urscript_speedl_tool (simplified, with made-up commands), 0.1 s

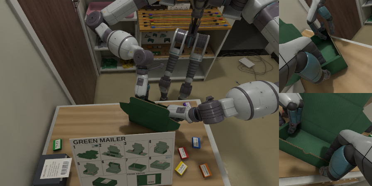R 36 759 521, 16 99 -7, -38 0 -92, 11, tips 21 36 153, 23 80 155, 9 54 93. L 173 759 397, -8 100 4, 92 9 -38, 0, tips 22 -46 153, 24 -72 155, 9 -56 78. Base. Camera 818, 1 79 61, 100 -1 0

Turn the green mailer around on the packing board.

right: speedl(in_tool([0.000, 0.000, 0.000, 0.00, 0.00, 0.00]), a=5)
right: rq_move(219)
right: set_thumb([0.000, 0.000, 0.000])
right: set_index([0.000, 0.000, 0.000])
right: set_middle([0.000, 0.000, 0.000])
left: speedl(in_tool([0.000, 0.000, 0.000, 0.00, 0.00, 0.00]), a=5)
left: rq_move(255)
left: set_thumb([0.000, 0.000, 0.000])
left: set_index([0.000, 0.000, 0.000])
left: set_middle([0.000, 0.000, 0.000])
set_base([0.000, 0.000, 0.00])
